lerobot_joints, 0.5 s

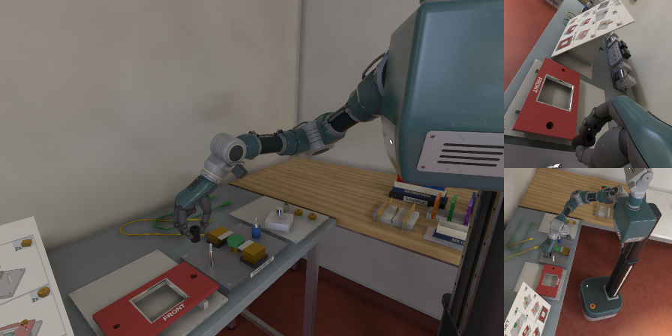R joints 44 42 -62 108 50 -58 11, 508 -40 121, 1 -1 -100, 68 73 0, 15, tips 15 30 124, 24 61 126, 5 60 125, -10 42 56, -22 42 51. Torso joints 855. Base. Camera 185 488 477, 29 -91 -31, -95 -30 -1
{"j1.pos": 44.0, "j2.pos": 42.0, "j3.pos": -61.6, "j4.pos": 108.1, "j5.pos": 49.9, "j6.pos": -57.9, "j7.pos": 10.9, "grip.pos": 16, "thumb_x.pos": 15.4, "thumb_y.pos": 30.1, "thumb_z.pos": 124.1, "index_x.pos": 23.6, "index_y.pos": 60.6, "index_z.pos": 125.9, "middle_x.pos": 5.5, "middle_y.pos": 60.3, "middle_z.pos": 125.1, "ring_x.pos": -10.1, "ring_y.pos": 42.4, "ring_z.pos": 55.8, "little_x.pos": -22.0, "little_y.pos": 42.2, "little_z.pos": 50.6, "t1.pos": 854.6, "forward.pos": 0.0, "left.pos": 0.0, "turn_left.pos": 0.0}

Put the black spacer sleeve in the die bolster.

{"j1.pos": 40.6, "j2.pos": 47.9, "j3.pos": -61.6, "j4.pos": 111.9, "j5.pos": 53.0, "j6.pos": -54.0, "j7.pos": 6.3, "grip.pos": 0, "thumb_x.pos": 15.4, "thumb_y.pos": 48.1, "thumb_z.pos": 119.1, "index_x.pos": 21.6, "index_y.pos": 49.6, "index_z.pos": 121.9, "middle_x.pos": 5.4, "middle_y.pos": 52.3, "middle_z.pos": 121.4, "ring_x.pos": -10.2, "ring_y.pos": 42.6, "ring_z.pos": 55.7, "little_x.pos": -21.7, "little_y.pos": 42.2, "little_z.pos": 50.5, "t1.pos": 854.6, "forward.pos": 0.0, "left.pos": -0.1, "turn_left.pos": 0.0}
